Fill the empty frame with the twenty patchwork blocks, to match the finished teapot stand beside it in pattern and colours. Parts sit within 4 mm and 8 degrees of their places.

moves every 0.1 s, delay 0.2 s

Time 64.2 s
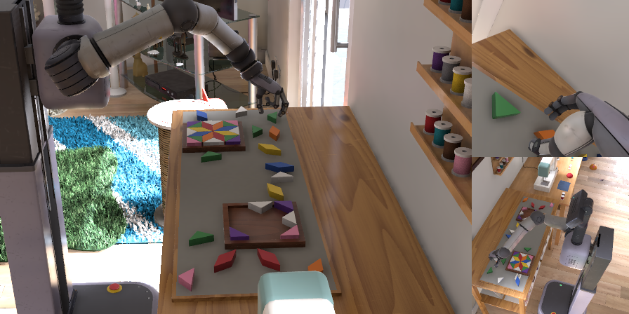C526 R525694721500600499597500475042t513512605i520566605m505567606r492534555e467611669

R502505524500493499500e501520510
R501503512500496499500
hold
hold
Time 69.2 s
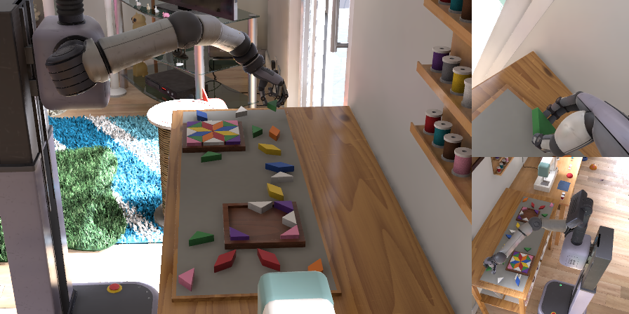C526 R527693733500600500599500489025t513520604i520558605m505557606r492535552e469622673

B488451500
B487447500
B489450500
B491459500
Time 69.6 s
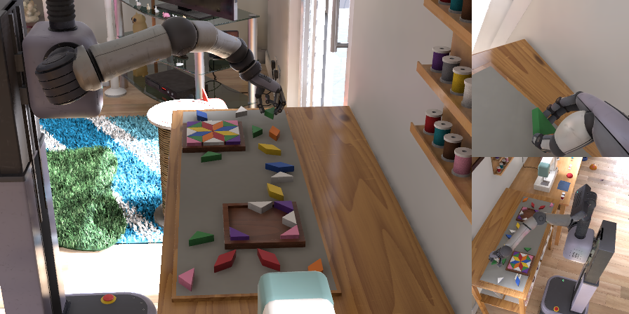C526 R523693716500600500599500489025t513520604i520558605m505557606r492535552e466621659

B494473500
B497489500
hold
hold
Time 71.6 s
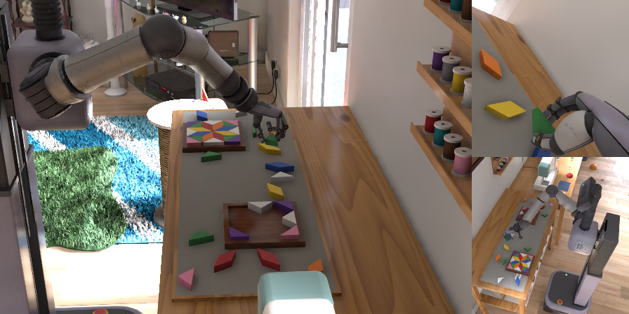C526 R522690663512599502597488522025t513520605i520558605m505557605r492535552e463606606

R498499422502480494500
R498500422503480494500
R499501422503480495500
R499502423503480495500
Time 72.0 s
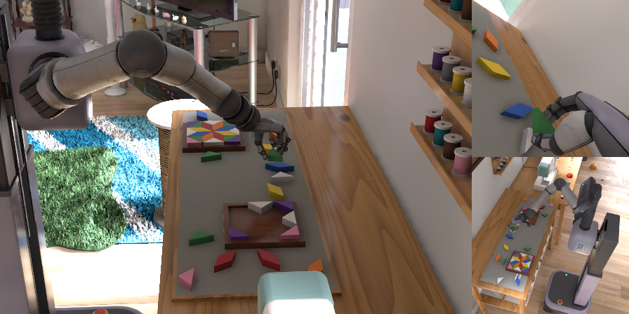C526 R523689638517598507589482542025t513520605i520558605m505557605r492535552e456607582

R500502423504480495500
R500502426504481495500e483500484
R500503430504482495500e492502492
R500508443503486496500e499507495
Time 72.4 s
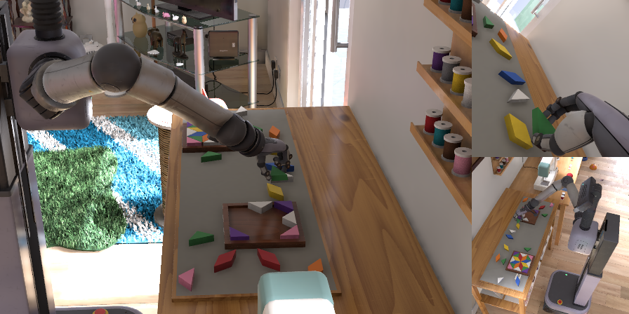C526 R523690614520597515576475560025t513520605i520558605m505557605r492535552e446609567

R500511458502489497500e502513495
R499511475e504513496
hold
hold
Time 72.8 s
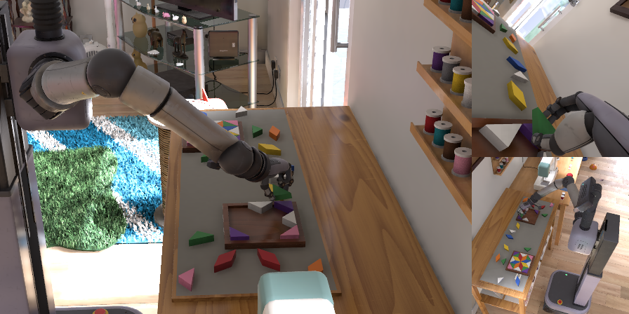C526 R524692597521595522565470569025t513520605i520558605m505557605r492535552e444610564

hold
R499500500
hold
hold
R500500500500498499500
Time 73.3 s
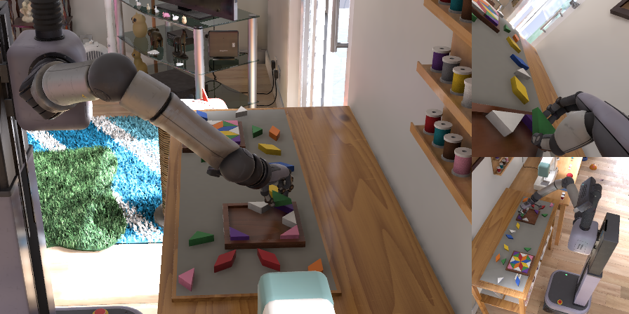C526 R523694595521595522564470571025t513520605i520558605m505557605r492535552e444612564

R500501499499496499500t499505499
R501505499e508502506
R500508500e509503506
R500512501500499500500
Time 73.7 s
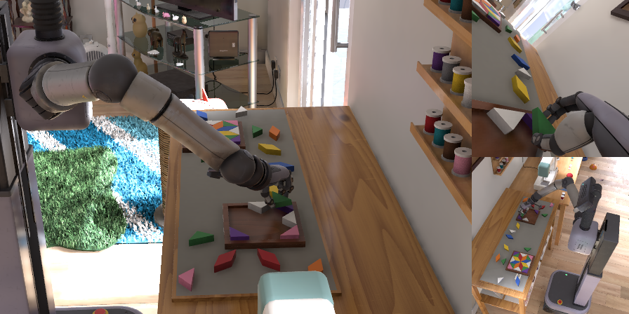C526 R524694594521595522562469572025t513520605i520558605m505557605r492535552e445613564

R500512501500499500500
R500510501
R499508501
hold
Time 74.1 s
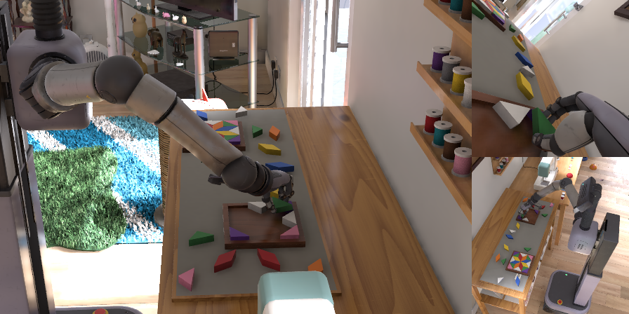C526 R524698594520595522561470573025t513520605i520558605m505557605r492535552e447614565

hold
hold
R500499501
hold
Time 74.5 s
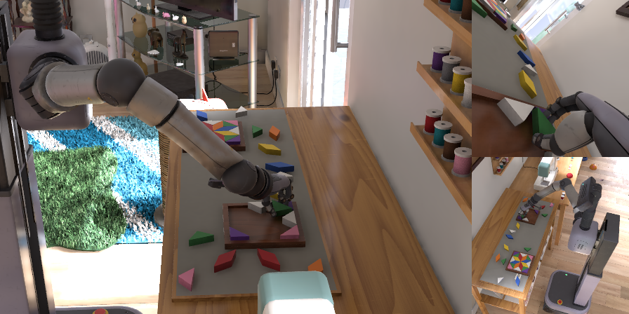C526 R524700594520595522561470573025t513520605i520558605m505557605r492535552e448616565

hold
hold
hold
R499499502
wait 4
Re503498504
Re508493512
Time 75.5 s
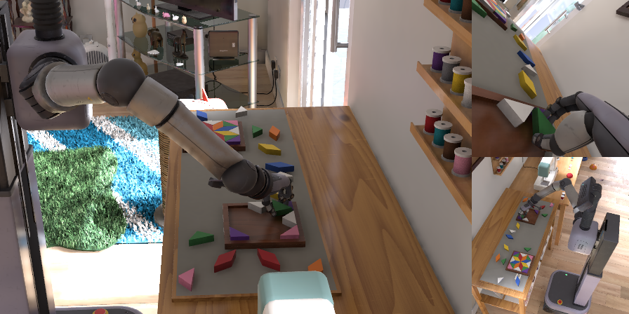C526 R524700595520595522561470573025t513520605i520558605m505557605r492535552e448615566

Re513488521
Rt501505499e517486528
Re520486533
Re521488537
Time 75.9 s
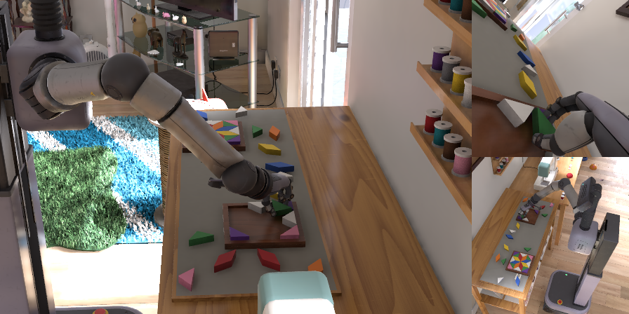C526 R524700595520595523561470573025t513520605i520558605m505557605r492535552e450614568

Rt500504499e522491540
Rt500502500i500499500m500499500e517495533
Rt500499500i500501500m500501500
R502498504t500498500i500502500m500502500
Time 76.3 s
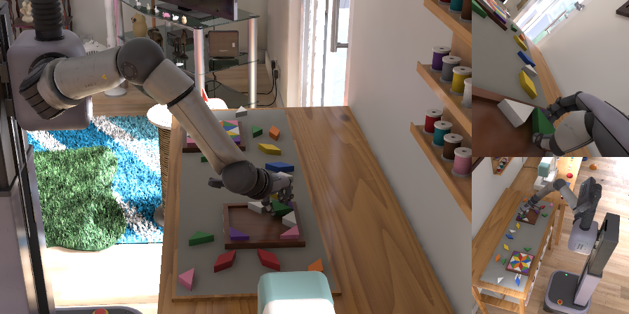C526 R524700595520595523561470573025t513520605i520558605m505557605r492535552e456610579

R504499508t500497500i500504500m500504500
R505499509t500496500i500505500m500505500
Rt500494500i500507500m500508500r500500501
R501498503i500505500r500499502
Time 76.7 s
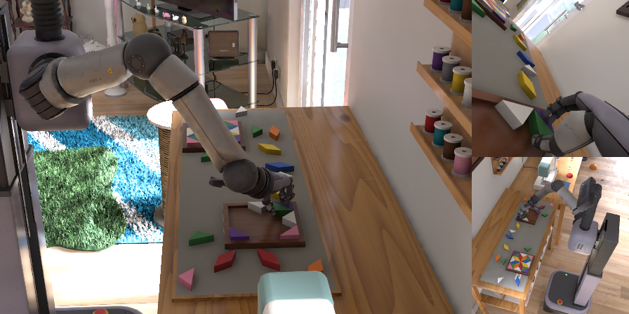C526 R524699596520595523561470573030t513517605i520560605m505559605r492535552e458609585

R499497501t500497499r500499503
R498491499
R497483499t499500500
R498478508499501501500
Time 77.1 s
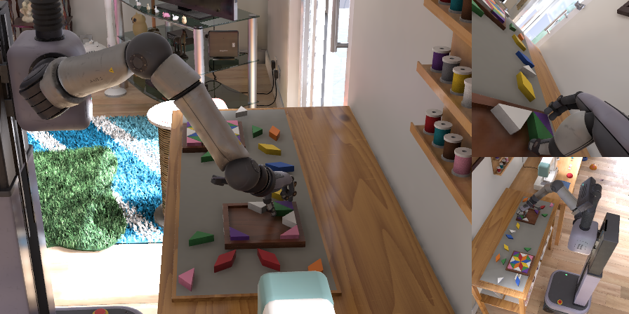C526 R525699597520595522561470573042t513511605i520566605m505566605r492534554e459609586

R498479522498503502500t500501500
R499483542497505503500t500501500
R499488560496507504500
R499492572495508505500
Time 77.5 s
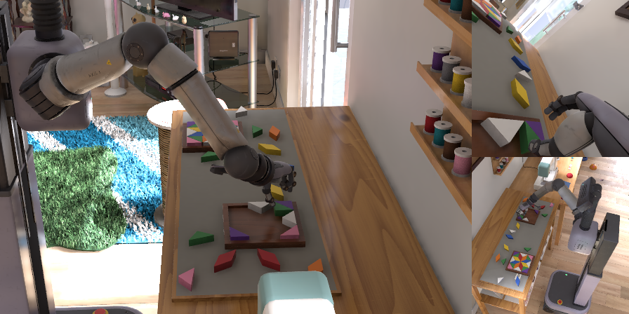C526 R525694600520596521562471573042t512512605i520566605m505566605r492534555e457604587

R498495577494509506500e498480543
R497497579494510506500
R497499579494510507500
R497500580494510507500
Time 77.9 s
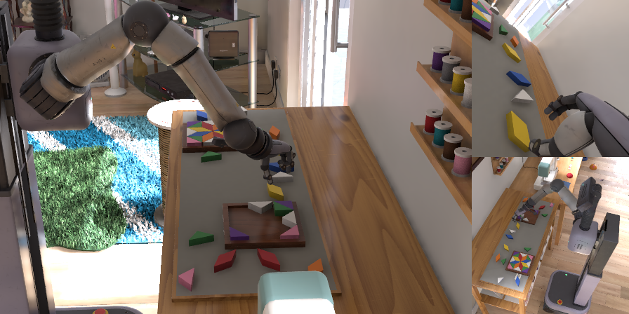C526 R525691621516598515570478568042t513512605i520566605m505566605r492534555e456597599

R497502580495509507500
R498503581495509507500
R498504580496509507500
R498506578496509507500
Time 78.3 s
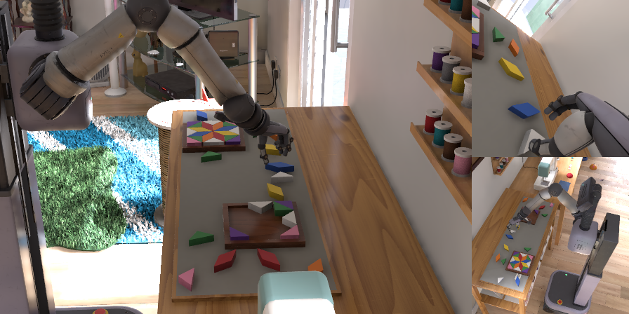C526 R524691645510599507578488561042t513512605i520566605m505566605r492534555e456594614

R499506574496509506500e515523509
R500507562497508505500
R500508548498506504500
R499508531499504503500
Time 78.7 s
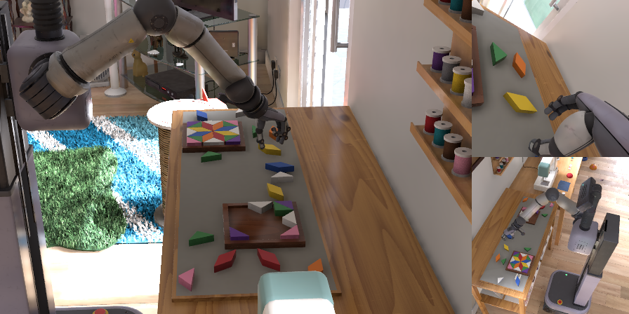C526 R523694669503600502584497554042t513512605i520566605m505566605r492534555e458598622

R499505517
hold
hold
R499499501
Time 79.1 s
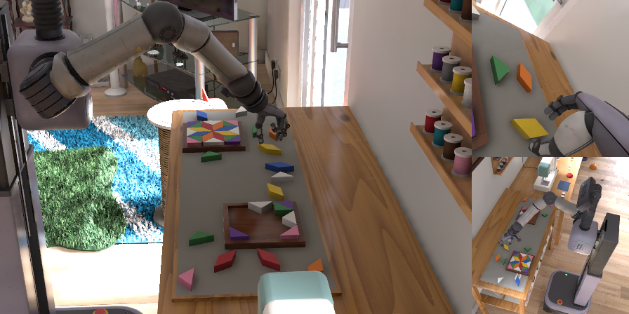C526 R523696679500600500587500550042t513512605i520566605m505566605r492534555e461604626

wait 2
R500504500
R500511500
R500516500
R499517501
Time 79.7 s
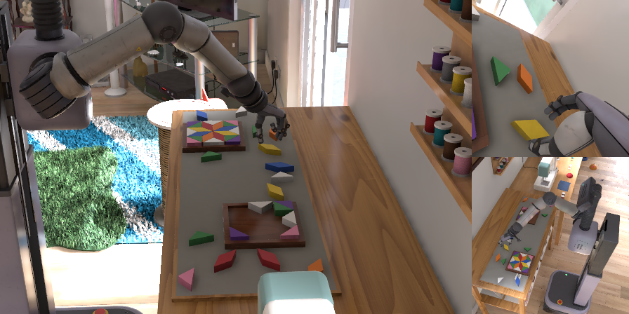C526 R523696679500600500587500550042t513512605i520566605m505566605r492534555e461605627

R499513501
R499509500
hold
hold
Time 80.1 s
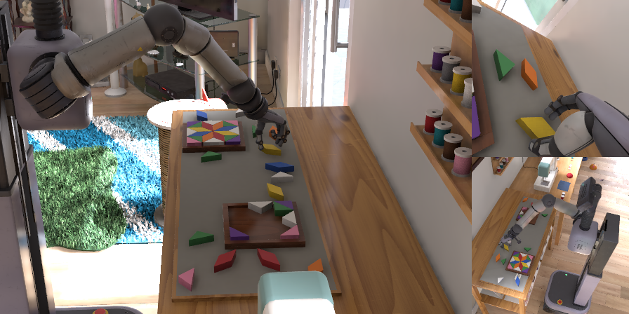C526 R523701679500600500587500550042t513512605i520566605m505566605r492534555e461607631

hold
hold
Rt500505500i500495500m500495500
hold
Rt500505500m500495500
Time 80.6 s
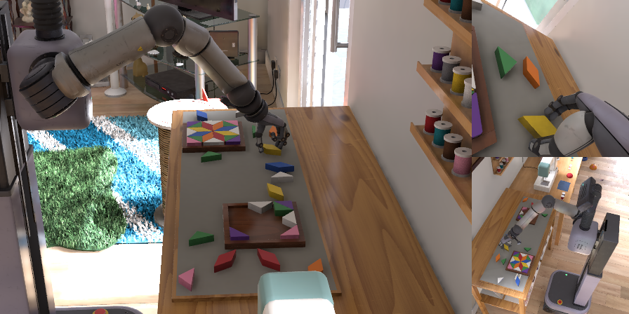C526 R523702679500600500587500550042t513512605i520566605m505566605r492534555e461607632

Rt500504500i500496500m500495500
Rt500504500i500496500m500495500
Rt500504500i500496500m500495500
Rt500505500i500496500m500495500
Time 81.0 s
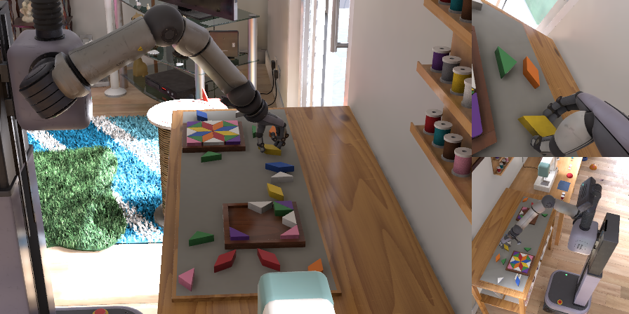C526 R523702679500600500587500550031t513517605i520561605m505561605r492534555e461607632

Rt500499500i500498501m500500499
Rt500505499i500499500m500498499
Rt500507498i500499499m500497498r500500498
R499499501t501509498i500497499m500495499
R499495501r500500497
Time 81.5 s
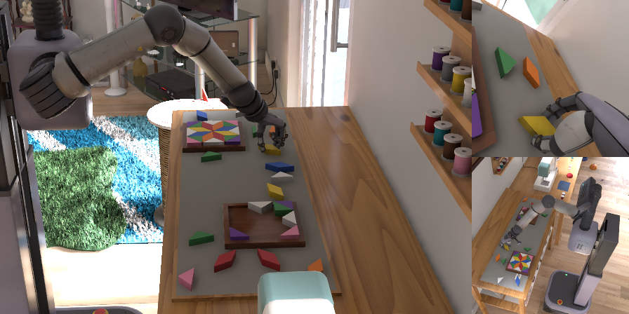C526 R523702679500600500587500550027t513518605i520558606m506558605r492534555e461607632

R499490501t500507499
R500483500r500500498
R499477496500501500500r500500498
R499475485500506501500
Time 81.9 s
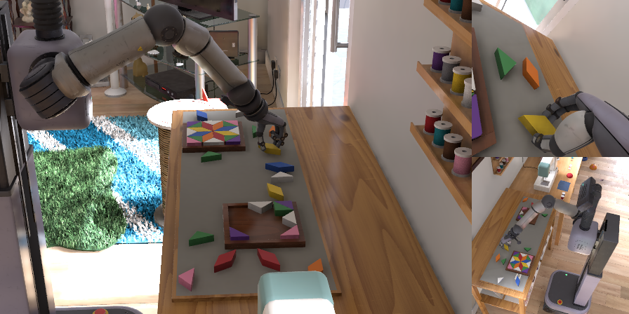C526 R523702679500600500587500550025t513520604i520558605m506557605r492534552e461607631

R497476472501512501500
R497481459502518502500i499497499r500501499e483472496
R496487449502522502500e480473503
R495492443502525503500e480476507
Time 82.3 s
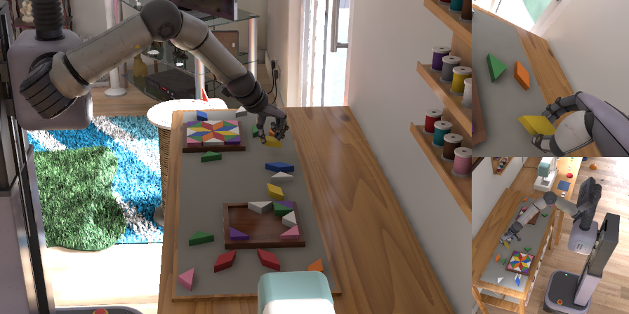C526 R523695675499600500589500546025t513519605i520557605m506557605r492534550e460602627

R495494440503526502500e481479511
R495494440503526502500e483483511
R495495440503526502500e486487509
R495496439503526502500e489491505
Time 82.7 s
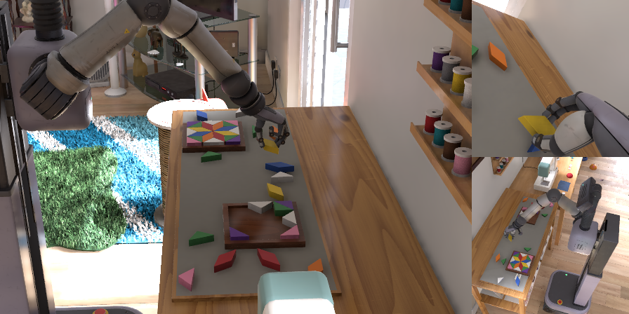C526 R522692659497600504597502523025t513519605i520557605m506557605r492535550e454594629

R496497439503526501500
R496498439503526501500
R495499440503526501500
R495500440503526501500
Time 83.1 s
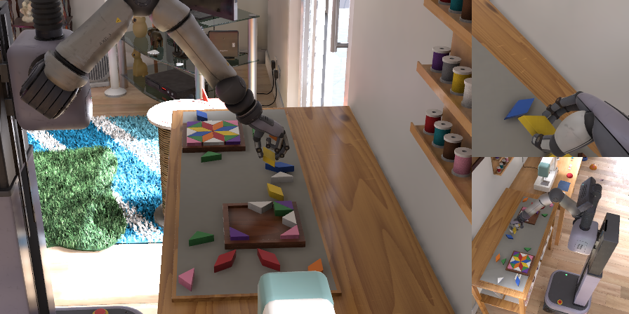C526 R521690640497600508600503495025t513519605i520557605m506557605r492535550e450590631

R495501440503526500500
R494502440503526500500
R494503440503525500500
R495504440503525499500
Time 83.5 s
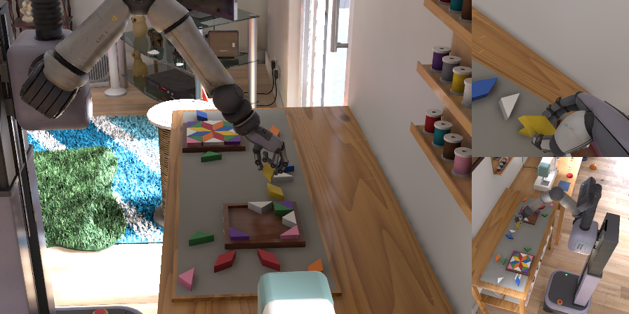C526 R520690622499599513594505468025t513519605i520557605m506557605r492535550e450589628

R495505443503524499500
R495506453502521499500
R496505465502516499500
R497503479
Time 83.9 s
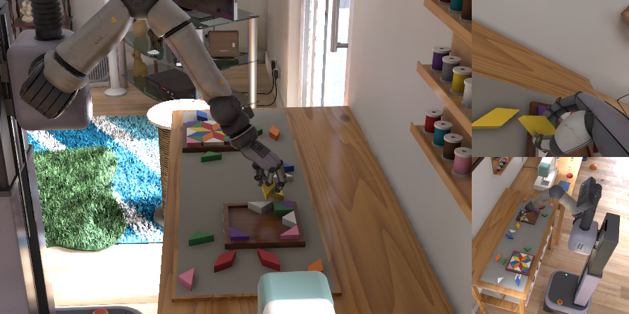C526 R519692603503599516582506444025t513519605i520557605m506557605r492535550e452590623

R499501490500505500500
hold
hold
hold
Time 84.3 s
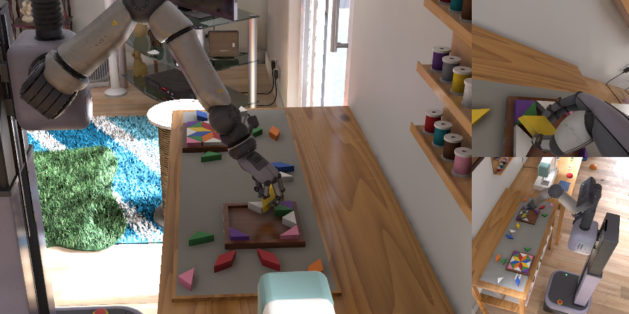C526 R518693594506598517574507433025t513519605i520557605m506557605r492535550e454592621

R499499501
R499501501500499500500
R499505501500498500500
R499509500500496500500
R498508496
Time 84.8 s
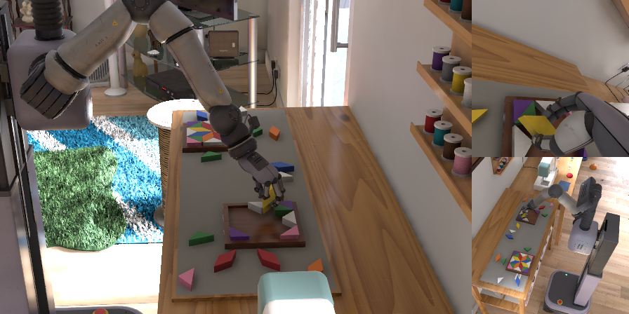C526 R518694594506598517574507433025t513519605i520557605m506557605r492535550e454592621

R497505494499498500500
R497502495497499501500
R498501498494500502500
R499502502490500503500
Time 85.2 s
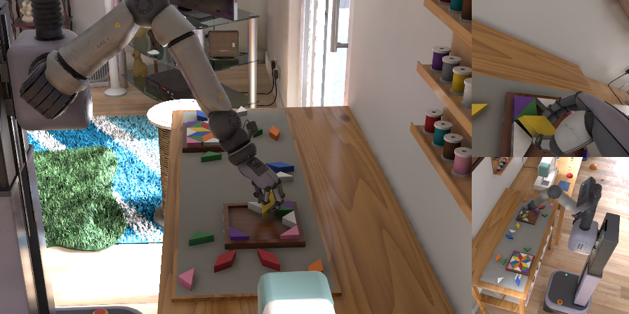C526 R518696592505598517576507435025t513519605i520557605m506557605r492535550e455594621

R501503505488500504500
R501503506488500504500
R501503506490500504500
R500503505
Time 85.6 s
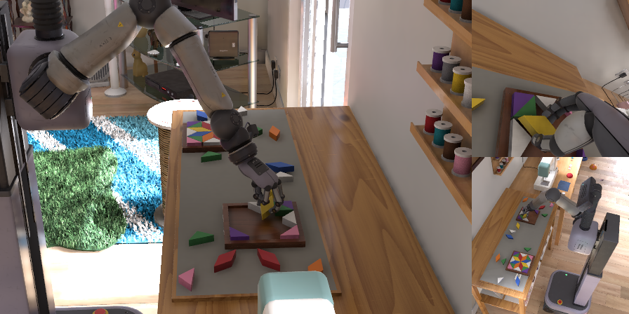C526 R518697592502600507576503435025t513519605i520557605m506557605r492535550e456596626

hold
hold
hold
Rt501507499m499496499
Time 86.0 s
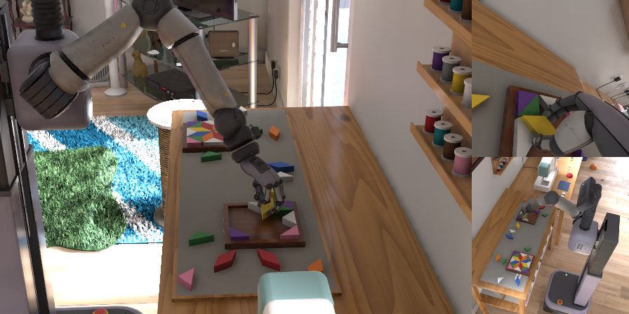C526 R518698593499600500576501435025t513519605i520557605m506557605r492535550e456598631

R500499501t500503500i500499500m500498500
Rt500499500i500501500m500501500
R500498501t500498500i500502500m500502500
R499497501t500497500i500503500m500503500
R499494501t500496500i500504500m500504500
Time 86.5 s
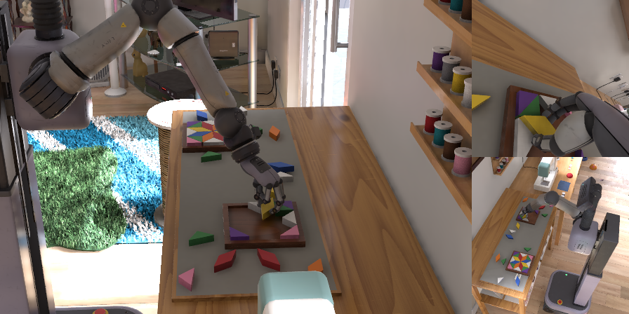C526 R518698593499600500576501435026t513519605i520558605m506558606r492535550e456598631

R499490500t500494500i500506500m500508500r500500502
R500487502500501500500i500505500r500499504
R502488513500506500500t500497500i500504500r500499504
R505492526500512500500m500501499r500499504
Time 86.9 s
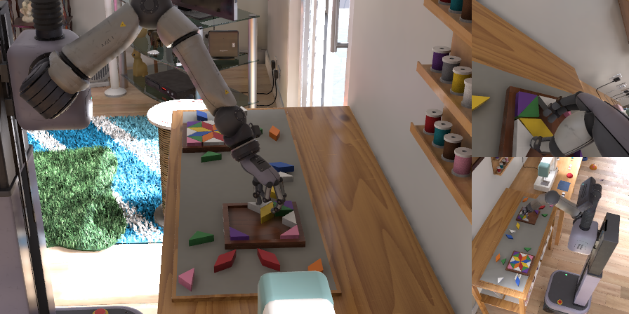C526 R518697593499600500576501435035t513515605i520562605m506562606r492535550e455597631

R509494540500518500500
R510495550499522500500e499506515
R511496556500525500500e502508511
R512496558500526500500e506512506
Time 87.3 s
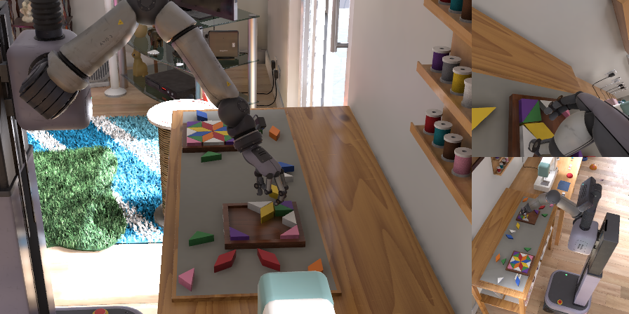C526 R519694599499600500569501428042t512512605i520566605m505566605r492533555e454596632

R512498559500527499500e511518504
R512499559500527499500e516525503
R512502559500527500500e519533503
R511503557500526500500e521540504
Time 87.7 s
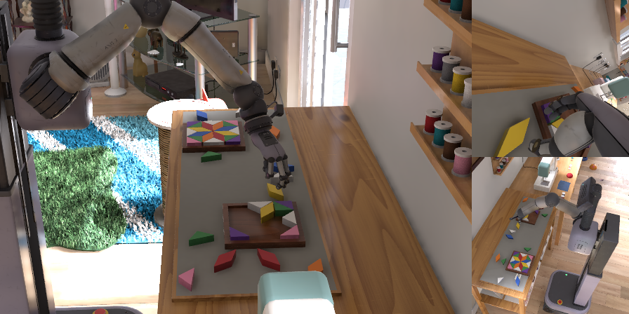C526 R523693617500600500547500412042t512512605i520566605m505566605r492533555e455599635

R509507549500523500500e518542504
R506508538500518500500e516540503
R504507523500512500500e510529502
Re506517500
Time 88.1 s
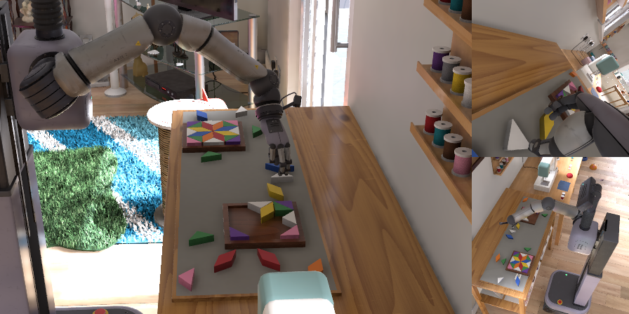C526 R527694634500600500521500402042t512512605i520566605m505566605r492533555e461610636

hold
R499500502
hold
hold
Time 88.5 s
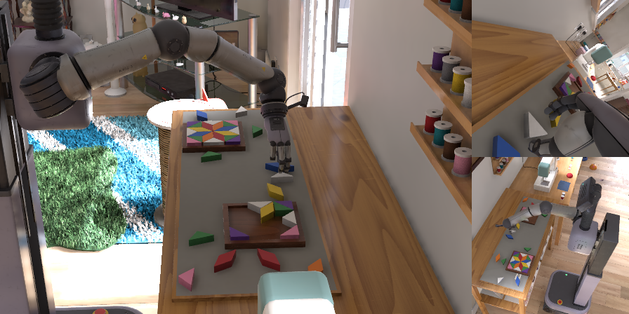C526 R528696640500600500510500401042t512512605i520566605m505566605r492533555e464617637

R499506500
R499513499e504509495
R499517499e506512493
R499516499e506512495
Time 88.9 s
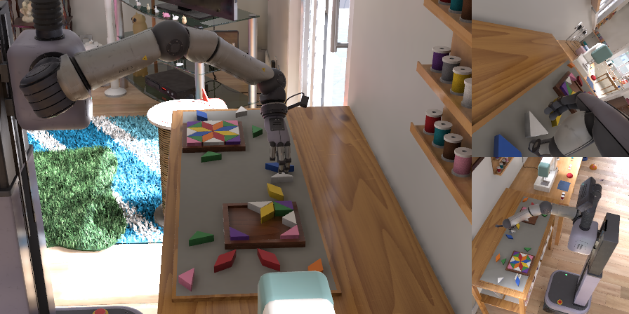C526 R528697640500600500510500401042t512512605i520566605m505566605r492533555e464617637

R499512500
R499507501
hold
hold
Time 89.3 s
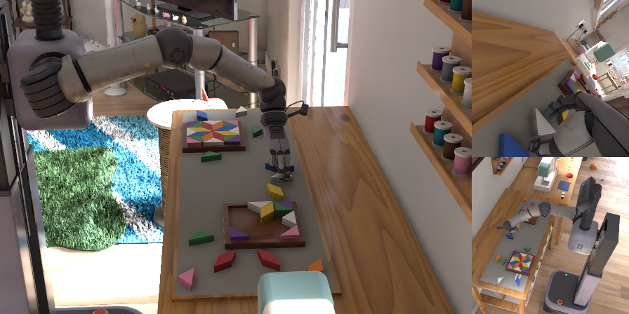C526 R528702640500600500510500401042t512512605i520566605m505566605r492533555e465621635

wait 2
R499499500t500506499i500495500m500496500
hold
Rt500505500i500495500m500496500
Rt500504500i500495500m500496500
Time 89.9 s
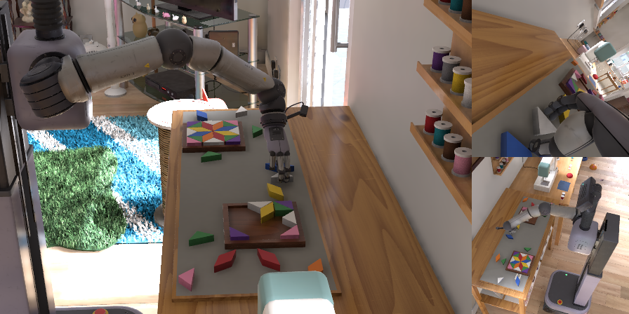C526 R528703640500600500510500401040t513512605i520565605m505566605r492533555e465622635

Rt500503500i500495500m500496500
Rt500504500i500495500m500496500
Rt500504500i500495500m500496500
Rt500499500i500499500m500496500
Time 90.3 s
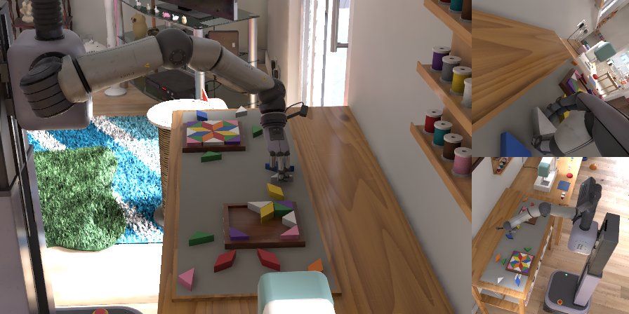C526 R528702640500600500510500401028t513518604i520559605m505560605r492533555e465622635

Rm500496500
Rt500505499i500497499m500499500
R499498500m500501500r500501498
R499494500r500500498
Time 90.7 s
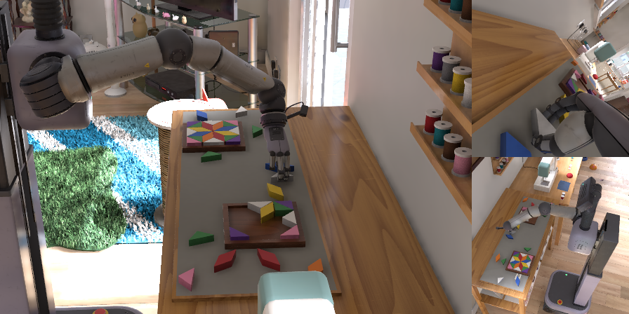C526 R528702640500600500510500401026t512518605i520557606m505557605r492533555e465621635

R499488500r500500498
R499481501m500499499r500500498
R498476494t501504499m500498499
R495473482
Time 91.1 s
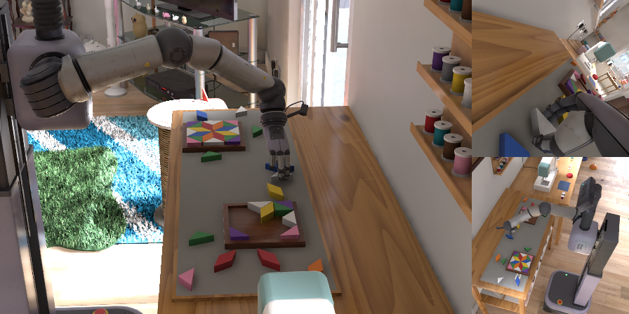C526 R528701640500600500510500401025t512520604i521556605m506558605r492534553e465621635

R492476464500501500500
R488481447
R486487434500502500500e493466464
R484491427e492469460
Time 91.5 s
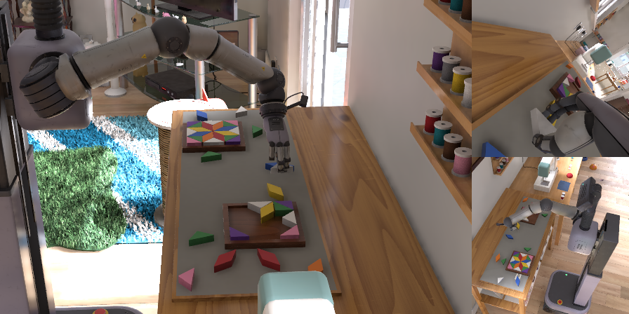C526 R527694636500600500510500401025t512520604i521556605m506558605r492534552e464613633

R484495425500502500500e492474459
R483497424e492479460
R483499424499502501500e492483461
R483500424e492488461
